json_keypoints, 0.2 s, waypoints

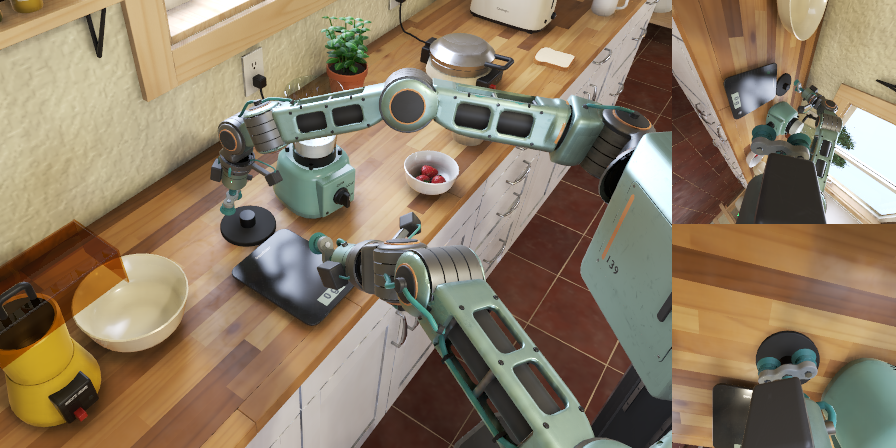R 738 -468 61, 19 -7 -98, -31 -95 0, 40. L 588 -100 263, 41 -71 -58, 30 -49 82, 40. Camera 670 492 908, -12 -71 -69, -99 14 2
{"right": {"points": [715.3, -460.3, 178.7, 747.8, -439.8, 61.1, 729.0, -496.8, 61.3]}, "left": {"points": [538.3, -14.7, 331.7, 596.5, -114.3, 287.2, 578.6, -84.9, 238.1]}}

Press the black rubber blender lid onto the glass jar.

{"right": {"points": [714.3, -460.7, 179.0, 746.6, -440.1, 61.4, 727.9, -497.1, 61.5]}, "left": {"points": [537.9, -14.9, 331.8, 596.2, -114.5, 287.3, 578.3, -85.0, 238.2]}}
